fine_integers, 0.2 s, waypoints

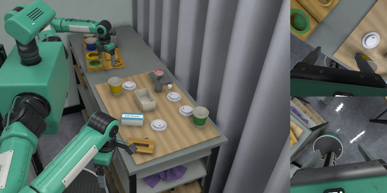R 356 -372 260, -1 0 -100, -23 -97 0, 110. L 289 515 148, 0 1 -100, 74 -67 0, 100. Base. Camera 450 -998 1080, 4 78 -63, 100 -4 1
35569,-37229,25972,31192,-3626,-152,11000,28943,51498,14781,-28633,-12751,-73,9988,0,0,0

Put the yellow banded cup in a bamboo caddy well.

35559,-37217,25942,31191,-3631,-154,11000,30937,46048,14906,-28703,-12771,-46,9988,2,0,-4
